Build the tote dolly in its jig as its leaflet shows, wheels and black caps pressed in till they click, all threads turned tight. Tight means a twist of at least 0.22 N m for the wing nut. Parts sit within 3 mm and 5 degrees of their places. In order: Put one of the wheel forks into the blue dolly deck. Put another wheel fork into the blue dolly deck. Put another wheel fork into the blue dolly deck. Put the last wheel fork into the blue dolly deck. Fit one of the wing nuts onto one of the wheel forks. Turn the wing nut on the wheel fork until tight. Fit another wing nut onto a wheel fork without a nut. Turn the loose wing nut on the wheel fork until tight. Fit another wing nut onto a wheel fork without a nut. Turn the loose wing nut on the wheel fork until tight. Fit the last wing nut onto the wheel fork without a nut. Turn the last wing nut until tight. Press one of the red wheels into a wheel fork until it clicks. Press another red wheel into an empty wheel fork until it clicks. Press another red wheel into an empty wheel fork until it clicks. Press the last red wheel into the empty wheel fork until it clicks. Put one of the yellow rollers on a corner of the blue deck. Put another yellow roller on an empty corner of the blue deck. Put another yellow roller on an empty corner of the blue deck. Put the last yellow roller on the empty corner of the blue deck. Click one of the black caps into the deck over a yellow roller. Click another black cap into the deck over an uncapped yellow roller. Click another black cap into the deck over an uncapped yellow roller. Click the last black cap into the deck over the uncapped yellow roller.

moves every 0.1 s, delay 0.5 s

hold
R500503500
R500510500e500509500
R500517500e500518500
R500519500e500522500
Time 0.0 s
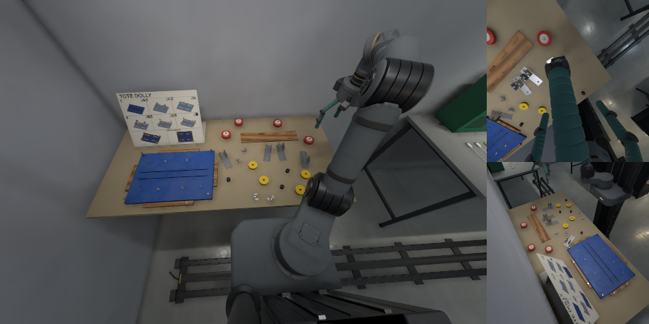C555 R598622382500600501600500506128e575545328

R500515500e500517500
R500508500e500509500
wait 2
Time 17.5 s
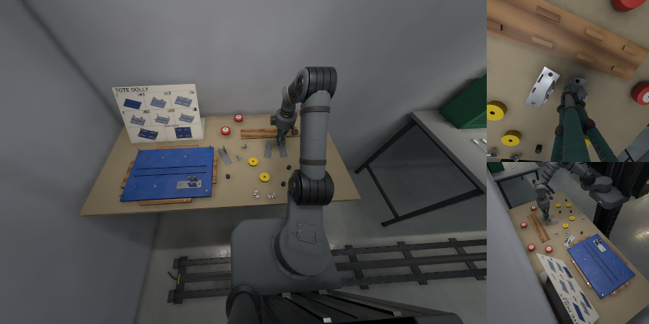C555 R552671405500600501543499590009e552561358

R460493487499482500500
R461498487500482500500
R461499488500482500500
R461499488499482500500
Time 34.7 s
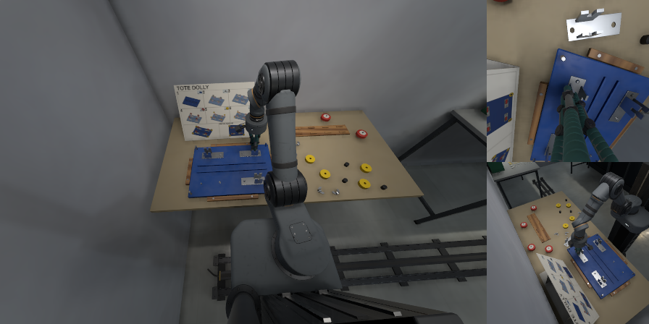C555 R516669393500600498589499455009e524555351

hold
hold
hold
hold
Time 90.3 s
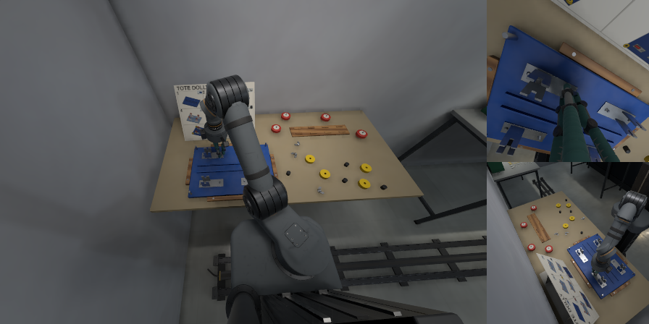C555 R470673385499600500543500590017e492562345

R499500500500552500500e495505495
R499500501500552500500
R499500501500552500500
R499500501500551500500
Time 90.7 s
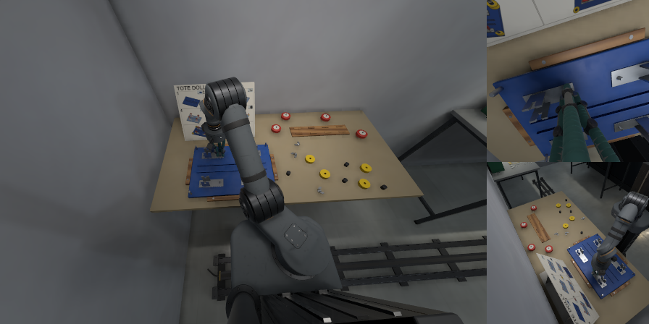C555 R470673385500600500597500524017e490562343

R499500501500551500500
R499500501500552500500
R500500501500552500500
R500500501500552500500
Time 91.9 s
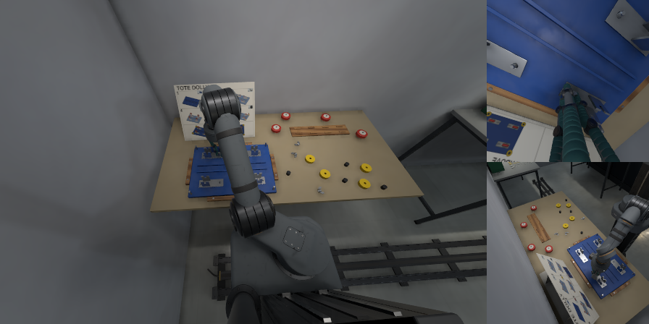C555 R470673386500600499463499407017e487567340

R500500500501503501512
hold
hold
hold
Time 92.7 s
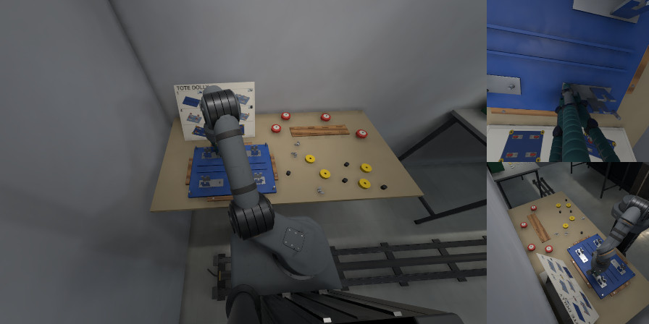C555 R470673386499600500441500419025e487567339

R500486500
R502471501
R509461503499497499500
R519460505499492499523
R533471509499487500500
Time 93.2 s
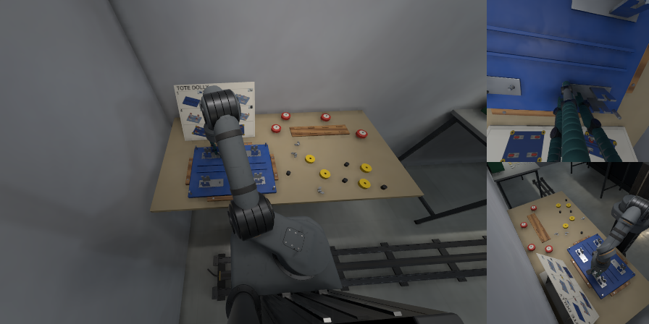C555 R470672385499600500441500420030e487567339

R545485511499483500500
R550494512499481500500
R550498512499481500500
R550499512500482500500
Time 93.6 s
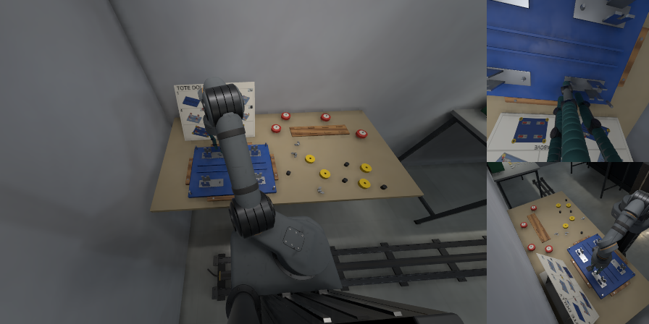C555 R475656387500600501447500415034e491560336

R550500512500482500500e526500509
R550500512500481500500
R549500512499481499500
R549501512499482499500
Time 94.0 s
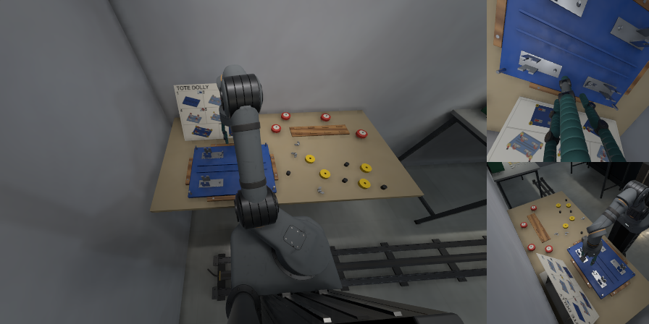C555 R494653392500600500470500405052e503556339

R549501512500481500500
R550500512500481500500
R550499512500482500500
R549502512500482500500
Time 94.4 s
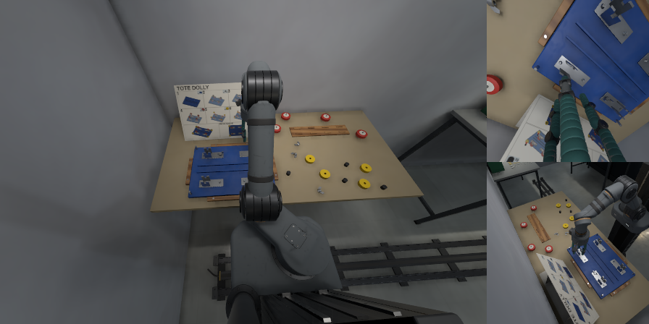C555 R516653397500600500497500400052e516556344

R549505512500481500500
R549509512500481500500
R549515512501482500500
R547521512501482500500
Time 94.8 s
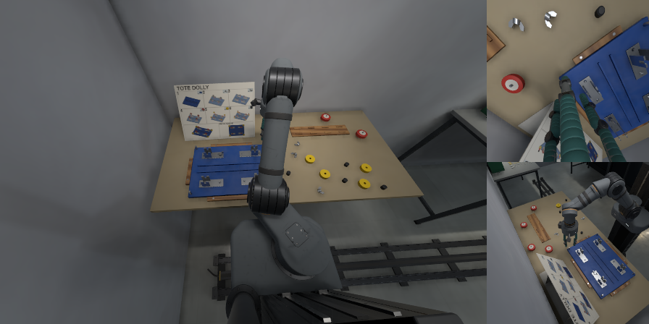C555 R538653402500600499525499403052e529558349

R543524511500483500500
R536524509500487500500
R528521507501490500500
R514512504
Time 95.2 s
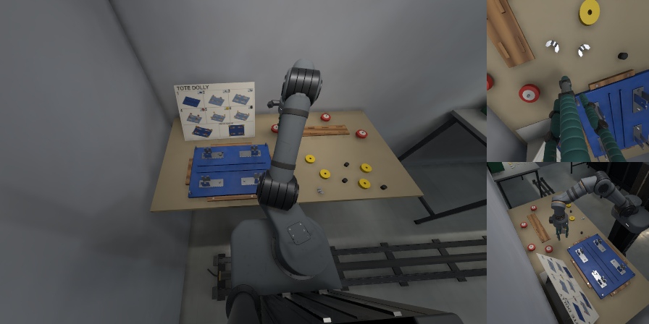C555 R559657408500600499552499414052e544562356

R504503501
hold
hold
R500511499
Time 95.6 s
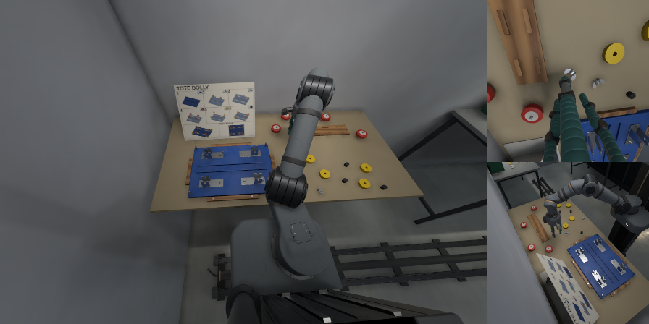C555 R576668412500600499569499428053e556571362

R501521498501500500500
R501521498
R500515500
R500509500
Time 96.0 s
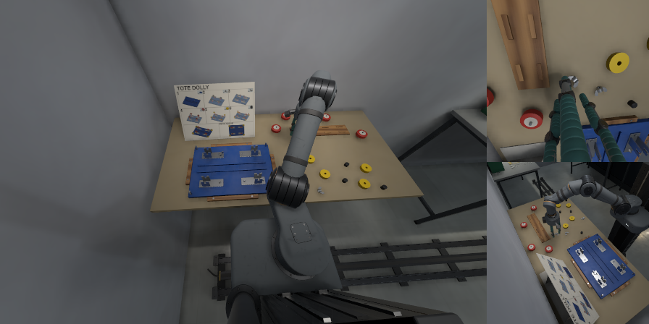C555 R577669412500600500569500428052e557571362

R500505500
hold
hold
hold
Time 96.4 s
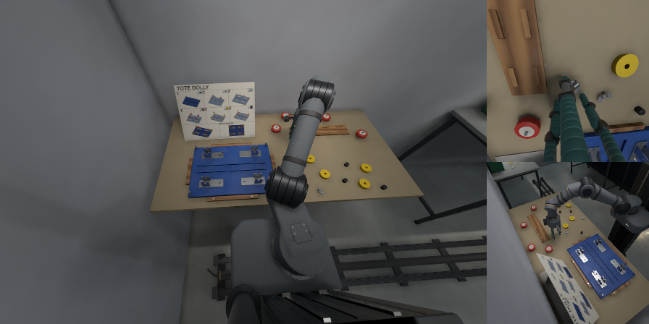C555 R577676411500600500569500428052e557575363

R500500500500500500488
hold
hold
hold
hold
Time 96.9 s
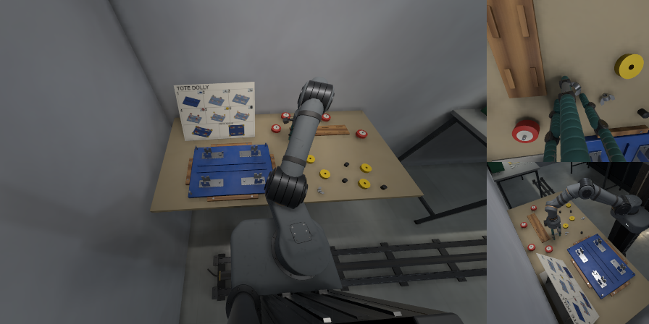C555 R577678411500600500569500428053e557575363

hold
hold
hold
R500495500503500503500
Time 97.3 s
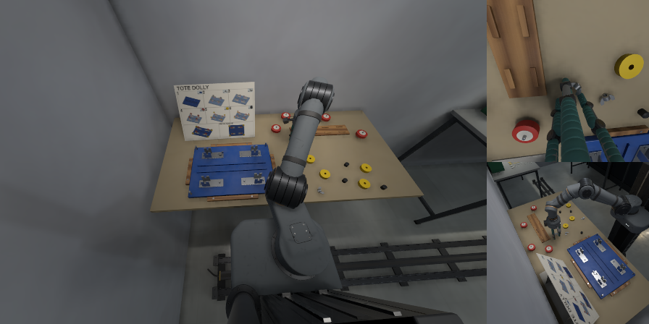C555 R577678411500600500569500428043e557575363

R500491500507500507500
R501491499510500510500
R501494498512500512500
R501496499513500513500e519494483
R501497499514500514500e520500483
R501497499514500514500
R501498498513500513500
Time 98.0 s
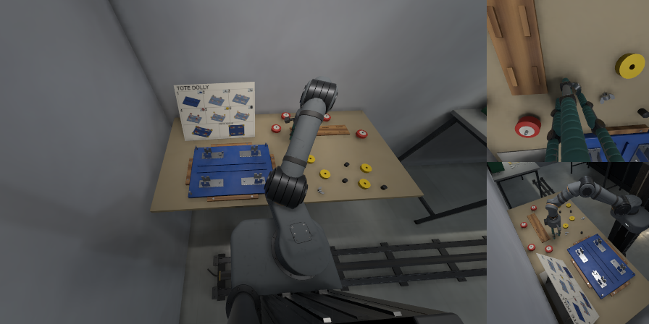C555 R577675411492599509569513428043e561571359

R501499498513500513500
R500499499514500514500
R501498499514500514500
R502498498513500513500
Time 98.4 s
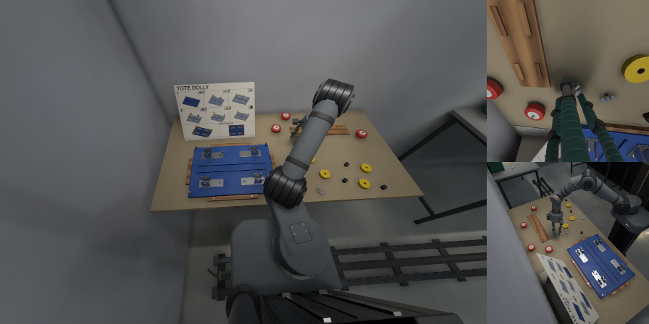C555 R577673411475593527564536433043e569570352

R502499498513500513500
R501499498514499513500
R501499498514499513500
R501499499513500513500
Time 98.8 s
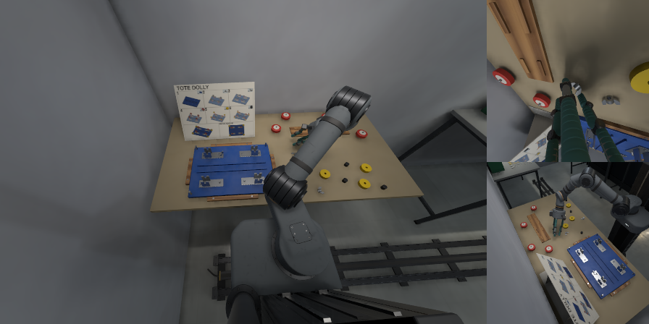C555 R578673410458579544555561443043e580574347

R502499499511501511500
R501500499509500509500
R500502499
R500505500
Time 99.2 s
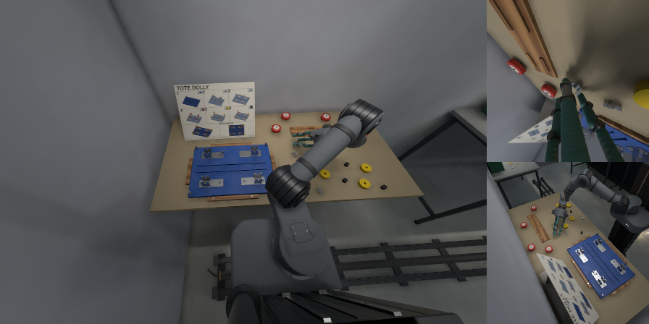C555 R578672409444559558542580458043e591584344

R500504499500500500500
R501503498
R502503497
R503504497
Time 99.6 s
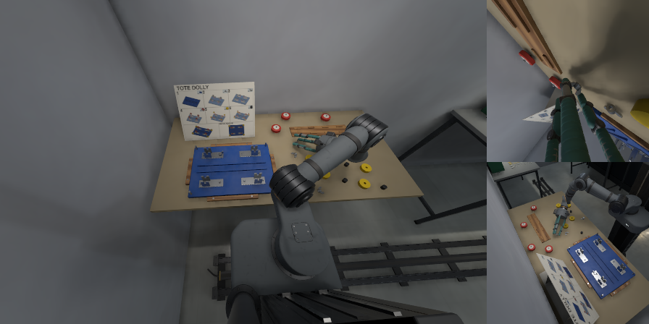C555 R579672409437541566529591471043e598593343

hold
R501503498
R501503499
hold
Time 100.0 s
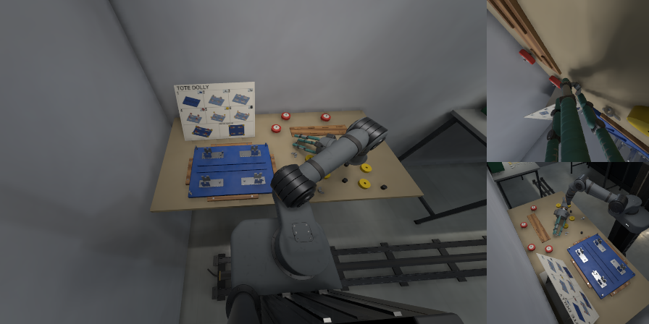C555 R580673409437540566528592471043e599594343

hold
R499502500500500500510
hold
hold
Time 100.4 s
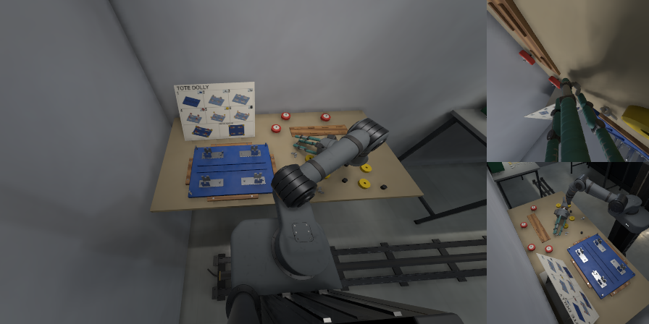C555 R580673408437540566528592471043e600595342

hold
R500500500499500499500
R500500500496500496500
R500500500493500493500
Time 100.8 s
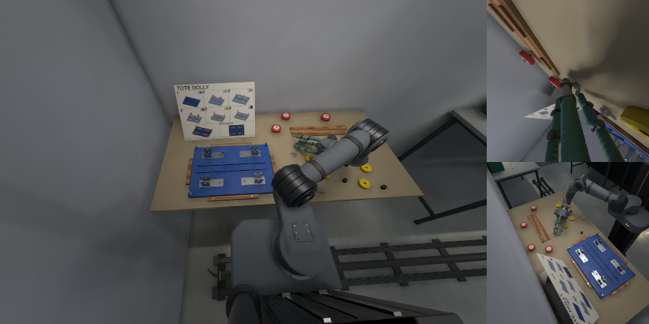C555 R580674407437540566528592471048e600595342

R499500500490500490500
R500500500487500488500
R500500501486500487500
R500501501486500487500
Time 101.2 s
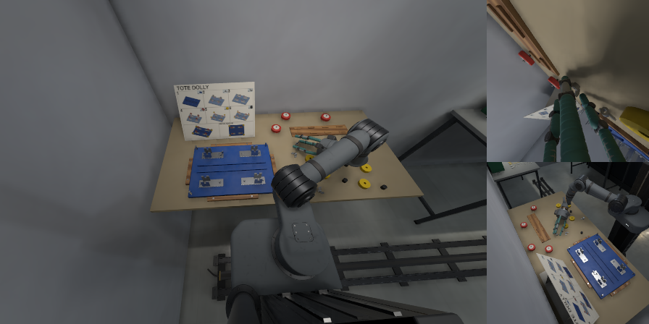C555 R580674408437542566529591470053e599593342

R500501501487500487500
R500500500487499487500
R500501500486499487500
R500501500486500487500
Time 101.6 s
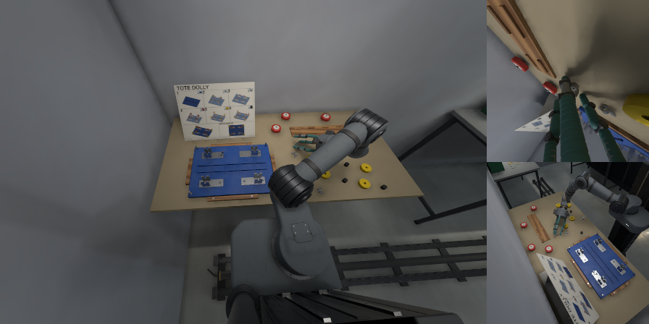C555 R580674408445561558542579456053e590582344

R500501500487500487500
R501501500487500486500
R501502501486500486500
R500502501486500487500
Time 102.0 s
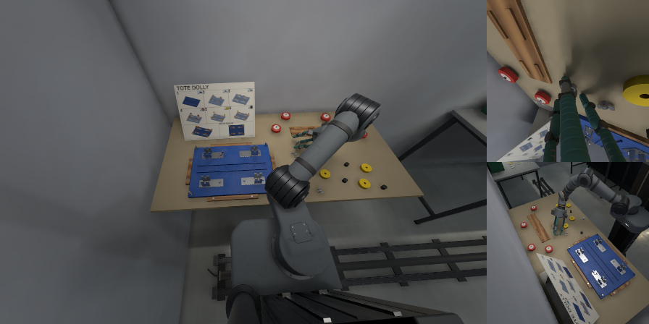C555 R580674408458580543556560442053e579573348

R500502500487500487500
R500502499487500487500
R500502499489501489500
R501502500491501491500
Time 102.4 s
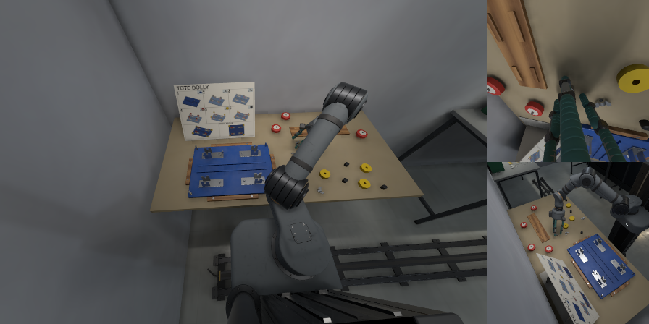C555 R580675408476594525565535433053e569569353

R501501500495500495500
hold
hold
hold
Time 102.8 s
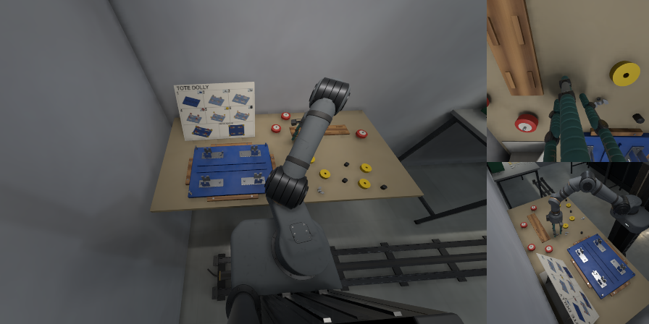C555 R580675408494600507569509429053e561571359

R498503500
R497506499499500500460
R498505499499500500460
R499502500500500500460
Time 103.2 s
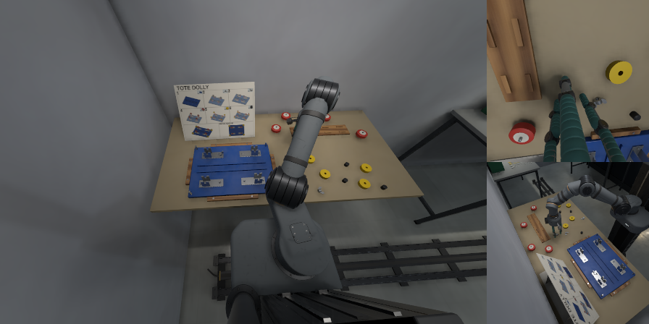C555 R580676408500600500569500428053e559573361

R500500500500500500460
R500500500500500500460
R500500500
hold
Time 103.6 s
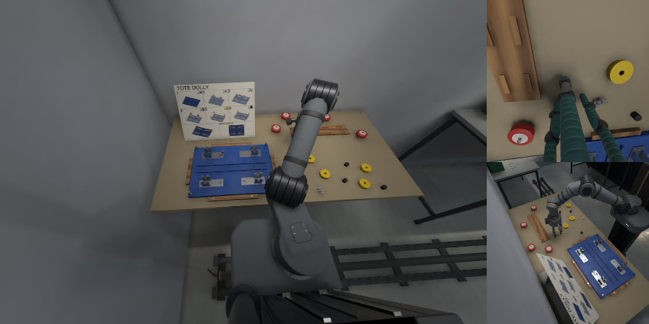C555 R580677407500600500569500428051e559573362

hold
hold
hold
hold
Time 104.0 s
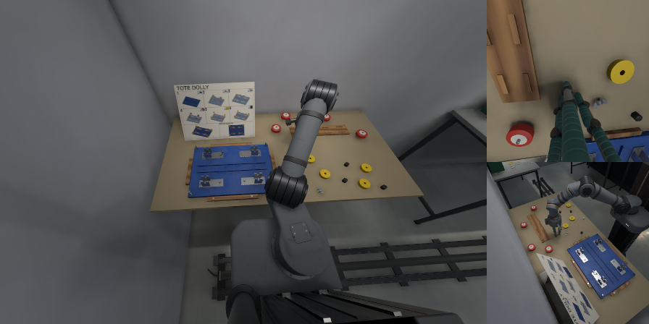C555 R580678408500600500569500428019e559573362

hold
R500486500
R499472500
R495460498500498500500
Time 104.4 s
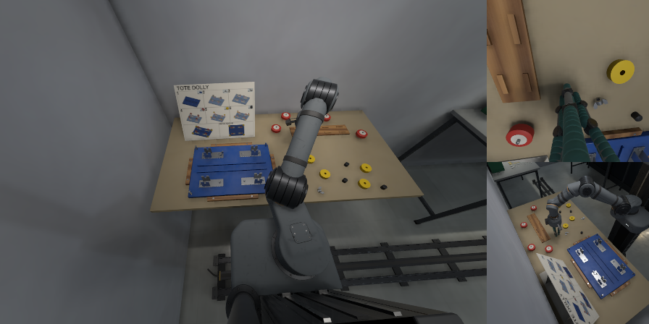C555 R580678408500600500569500428017e559573362

R488456497500495500500
R474461494499491500500
R462471491499487500500
R453483489499484500500
R449492487499482500500
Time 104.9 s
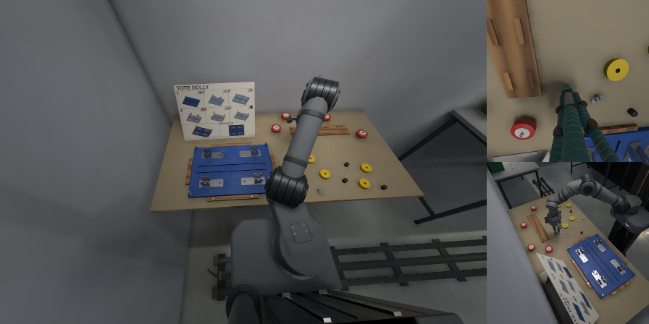C555 R579667407500600500570500429017e557567358

R449497487499482501500
R449499487499482501500
R449500487499482500500
R449500488499482500500
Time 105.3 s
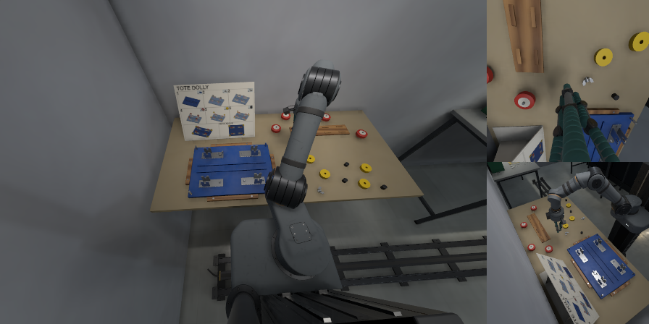C555 R564654404501600501582500442017e547557352

R449500488499482501500
R449500487500482501500
R450501487500482500500
R449502487500482500500
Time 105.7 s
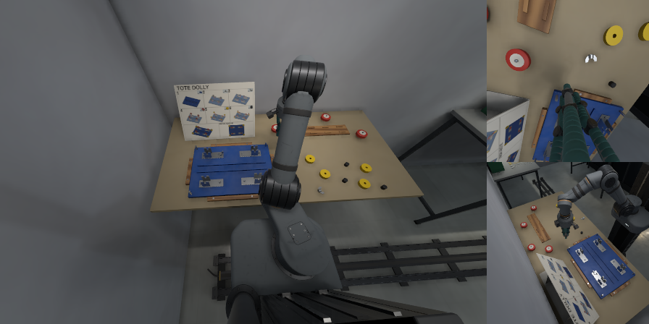C555 R544653399500600500593500464017e533553346

R450507488499482501500
R454512489500484501500
R465518491500488501500
R477520494500489500500
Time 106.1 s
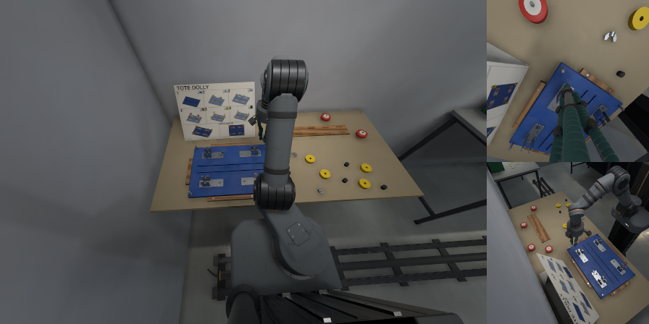C555 R522653393500600500600500491017e521550341

R489513498500479500500e491505503
R497504500500467501500e498501501
R500500500500457501500
R501500500500450501500
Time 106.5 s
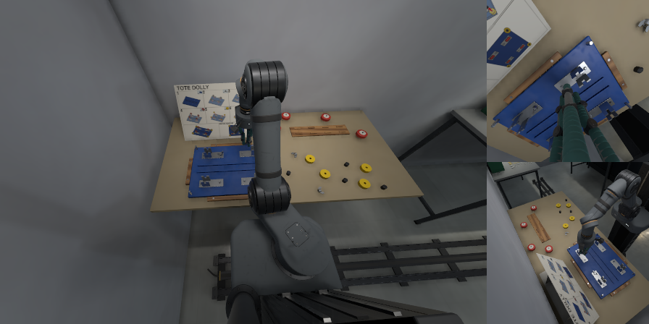C555 R500658387500600500598500518017e510552340

R501500500499447500500
R500500500499446500500
R500500500500446500500
R500500500500447501500
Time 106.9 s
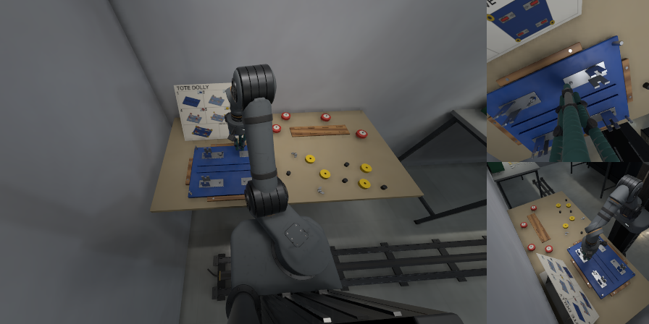C555 R497662387500600500585500552017e508553341

R501499500499447500500
R501500500499447500500
R500500501500453501500
R500500500500463501500
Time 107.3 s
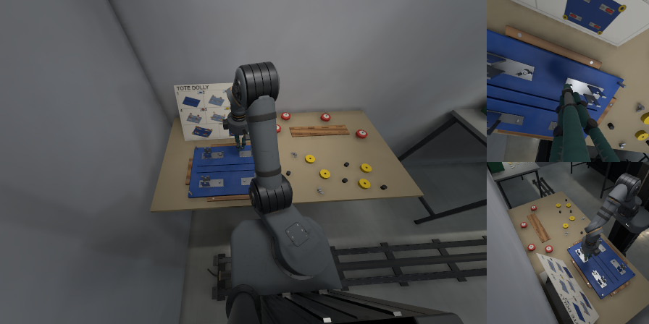C555 R497662387500600500521500598017e510552342

R500500500500479500500
hold
R500500500500499500500
hold
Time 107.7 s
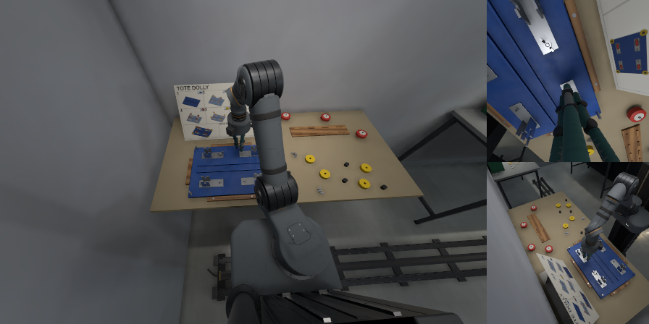C555 R497662387500600500445500584017e513552343

hold
R505508501
R510515502
R508516502
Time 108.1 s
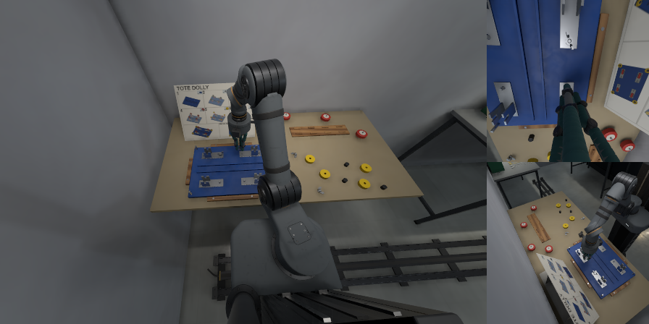C555 R497662387500600500425500567017e513552344

R503512500
R500510499
R499509500
R500507500
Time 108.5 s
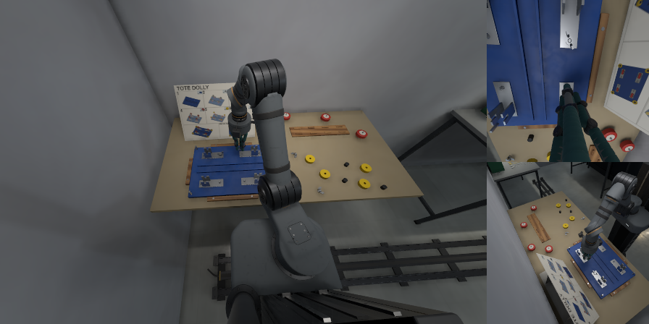C555 R498664387500600500425500566017e514553346

R500505500
hold
hold
R500501500500508500500
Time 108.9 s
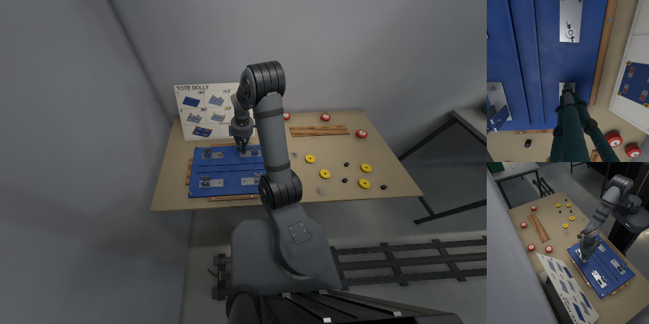C555 R500670388500600500425500566017e514555348

R500501500501517500500
R500501500501530500500
R500501500500542500500
R500501500500550500500
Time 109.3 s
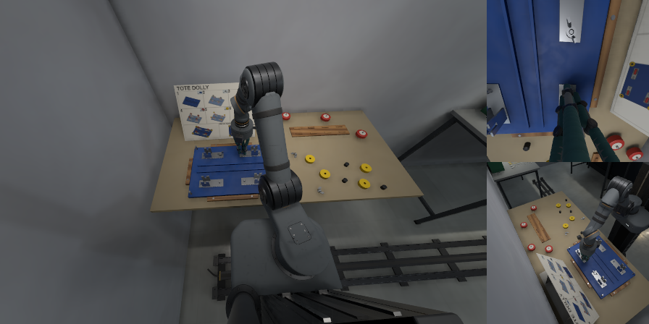C555 R500671388500600500425500566017e513556349

R500501500501554500500e493502496
R500501500501556500500
R500501500501556500500
R500501500500556500500
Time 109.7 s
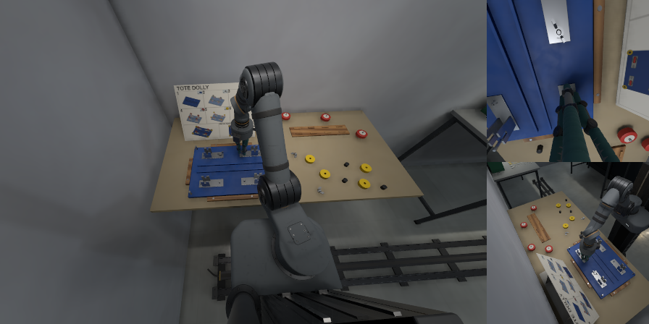C555 R500671388500600500460500591017e513556348

R500501500500556499500
R500501500501556499500
R500501500501556499500
R500501500500555499500
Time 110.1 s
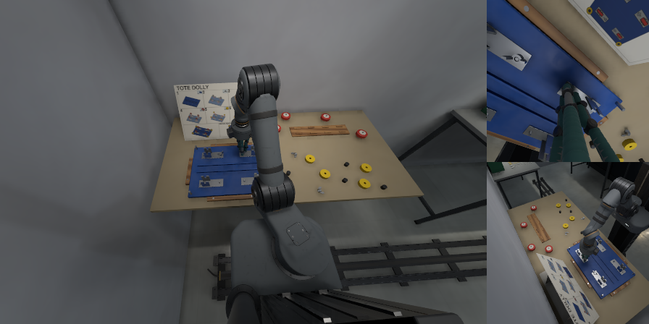C555 R500671388500600500530500595017e511556347

R500501500501555500500
R500501500501555499500
R500501500500555499500
R500501500500555499500
